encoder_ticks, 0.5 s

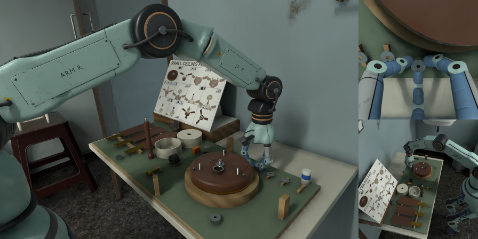R joints 27 56 60 5 56 -78, 551 -301 791, -1 0 -100, 67 74 0, 20, tips 0 -18 146, 16 9 146, -15 8 146. Torso joints 239. Base. Camera -80 -509 1198, 72 60 -35, 62 -78 -8
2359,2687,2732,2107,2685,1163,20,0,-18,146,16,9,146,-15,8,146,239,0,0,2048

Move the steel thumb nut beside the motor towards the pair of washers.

2360,2684,2740,2109,2676,1161,32,0,-25,146,21,12,146,-21,12,146,239,0,0,2048
